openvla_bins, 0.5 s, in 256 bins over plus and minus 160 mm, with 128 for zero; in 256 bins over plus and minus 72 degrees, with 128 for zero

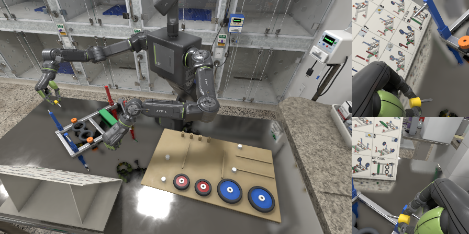R -590 -76 872, 27 86 43, -54 51 -67, 3, tips 18 33 124, 19 57 126, 7 45 63, -10 43 56, -22 42 51. L -274 135 799, -8 75 66, 81 -33 48, 3, tips 15 -33 124, 16 -57 125, 7 -45 63, -10 -43 56, -22 -42 51. Base. Camera 725, 1 -73 -69

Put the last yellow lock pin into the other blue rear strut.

128 128 128 128 128 128 0 128 128 128 128 128 128 128 128 128 128 128 128 128 128 128 128 128 128 128 128 128 0 128 128 128 128 128 128 128 128 128 128 128 128 128 128 128 163 97 122
